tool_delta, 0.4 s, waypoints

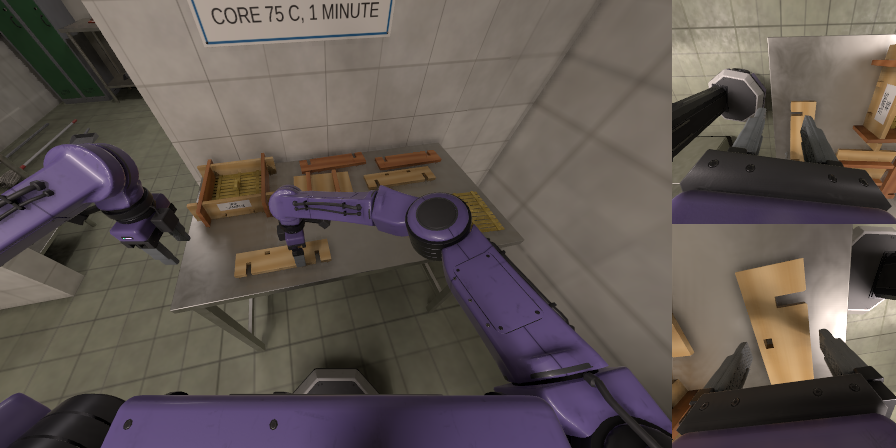R -116 601 375, 0 100 0, 21 0 -98, 94. L -352 419 264, 0 100 0, 0 0 100, 50. Base. Head 0 52. Camera 1494, 0 78 62, 100 0 0

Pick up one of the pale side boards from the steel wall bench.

R500499528500500501500 L500500500500500500500 B500500500
